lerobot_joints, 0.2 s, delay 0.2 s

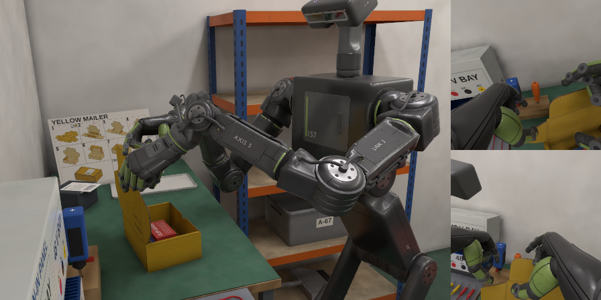R joints 36 13 -12 122 12 -83 47, 566 -140 289, 52 42 -74, 85 -31 42, 45, tips 15 6 124, 15 88 125, 6 43 74, -10 40 66, -21 40 59. L joints 73 12 -59 83 44 -71 68, 605 -68 244, 6 -47 -88, -100 2 -7, 27, tips 15 -17 124, 15 -76 125, 6 -43 74, -10 -40 66, -22 -39 60. Torso joints 456. Base. Camera 877 761 556, -50 -82 -27, -85 52 -3
{"right_j1.pos": 35.8, "right_j2.pos": 12.6, "right_j3.pos": -11.9, "right_j4.pos": 122.1, "right_j5.pos": 11.8, "right_j6.pos": -83.3, "right_j7.pos": 46.6, "right_grip.pos": 47, "right_thumb_x.pos": 15.0, "right_thumb_y.pos": 5.7, "right_thumb_z.pos": 124.3, "right_index_x.pos": 14.8, "right_index_y.pos": 87.8, "right_index_z.pos": 125.3, "right_middle_x.pos": 6.3, "right_middle_y.pos": 43.3, "right_middle_z.pos": 74.0, "right_ring_x.pos": -10.0, "right_ring_y.pos": 39.9, "right_ring_z.pos": 66.0, "right_little_x.pos": -21.2, "right_little_y.pos": 39.6, "right_little_z.pos": 59.1, "left_j1.pos": 72.8, "left_j2.pos": 12.3, "left_j3.pos": -59.0, "left_j4.pos": 83.5, "left_j5.pos": 44.3, "left_j6.pos": -70.9, "left_j7.pos": 68.1, "left_grip.pos": 29, "left_thumb_x.pos": 14.9, "left_thumb_y.pos": -17.2, "left_thumb_z.pos": 124.3, "left_index_x.pos": 14.9, "left_index_y.pos": -75.9, "left_index_z.pos": 125.1, "left_middle_x.pos": 6.1, "left_middle_y.pos": -43.5, "left_middle_z.pos": 74.3, "left_ring_x.pos": -9.8, "left_ring_y.pos": -40.1, "left_ring_z.pos": 66.2, "left_little_x.pos": -21.7, "left_little_y.pos": -39.0, "left_little_z.pos": 59.9, "t1.pos": 455.9, "forward.pos": 0.0, "left.pos": 0.0, "turn_left.pos": 0.0}

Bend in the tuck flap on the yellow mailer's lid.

{"right_j1.pos": 34.6, "right_j2.pos": 12.6, "right_j3.pos": -12.0, "right_j4.pos": 120.7, "right_j5.pos": 11.4, "right_j6.pos": -80.8, "right_j7.pos": 46.2, "right_grip.pos": 47, "right_thumb_x.pos": 15.2, "right_thumb_y.pos": 5.7, "right_thumb_z.pos": 124.2, "right_index_x.pos": 14.8, "right_index_y.pos": 87.9, "right_index_z.pos": 125.3, "right_middle_x.pos": 6.3, "right_middle_y.pos": 43.1, "right_middle_z.pos": 73.8, "right_ring_x.pos": -10.1, "right_ring_y.pos": 39.9, "right_ring_z.pos": 65.9, "right_little_x.pos": -20.9, "right_little_y.pos": 39.6, "right_little_z.pos": 59.2, "left_j1.pos": 71.2, "left_j2.pos": 11.0, "left_j3.pos": -59.9, "left_j4.pos": 82.1, "left_j5.pos": 42.2, "left_j6.pos": -69.1, "left_j7.pos": 68.6, "left_grip.pos": 29, "left_thumb_x.pos": 14.5, "left_thumb_y.pos": -16.8, "left_thumb_z.pos": 124.5, "left_index_x.pos": 15.6, "left_index_y.pos": -76.5, "left_index_z.pos": 125.3, "left_middle_x.pos": 6.0, "left_middle_y.pos": -43.5, "left_middle_z.pos": 74.5, "left_ring_x.pos": -9.9, "left_ring_y.pos": -40.0, "left_ring_z.pos": 66.3, "left_little_x.pos": -21.5, "left_little_y.pos": -39.0, "left_little_z.pos": 60.0, "t1.pos": 455.8, "forward.pos": -0.2, "left.pos": 0.3, "turn_left.pos": 0.0}
